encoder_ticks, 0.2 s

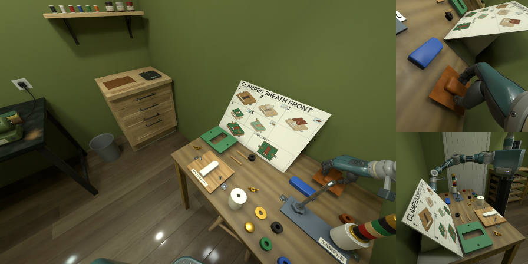R joints 93 65 -115 71 132 -42 -76, 604 -400 822, 17 -12 -98, 56 83 0, 34, tips 15 17 124, 23 66 125, 7 66 125, -10 40 61, -21 40 55. Torso joints 625. Base. Camera 132 23 1351, 68 26 -68, 35 -94 -1
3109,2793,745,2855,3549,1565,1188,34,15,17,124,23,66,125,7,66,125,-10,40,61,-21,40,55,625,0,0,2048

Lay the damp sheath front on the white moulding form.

3264,2820,635,2988,3390,1627,1480,19,16,27,123,23,60,124,7,63,124,-10,40,59,-20,39,54,625,0,0,2048
